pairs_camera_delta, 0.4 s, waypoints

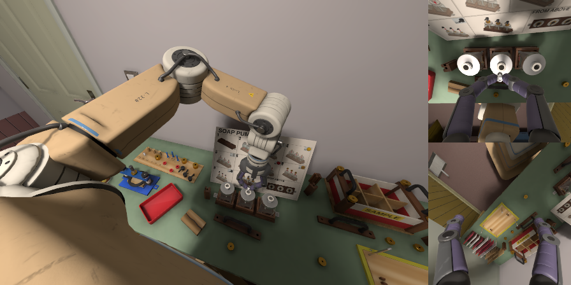R 408 244 126, 1 74 67, -38 -62 69, 126, tips 0 -74 146, 0 74 147. L 127 159 518, 0 74 67, 96 19 -21, 6, tips 0 12 146, 0 -11 146. Base. Head 38 42. Camera 622, 0 -74 -67

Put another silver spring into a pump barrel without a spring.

R: position x=-1 y=+0 z=+0 rotation rx=+0.0 ry=+0.0 rz=+0.0 thumb thumb_x=+0 thumb_y=+0 thumb_z=+0 index index_x=+0 index_y=+0 index_z=+0 | L: position x=+7 y=+6 z=+2 rotation rx=+0.1 ry=+0.1 rz=-0.3 grip=-6 thumb thumb_x=+0 thumb_y=-8 thumb_z=-3 index index_x=+0 index_y=+12 index_z=-5
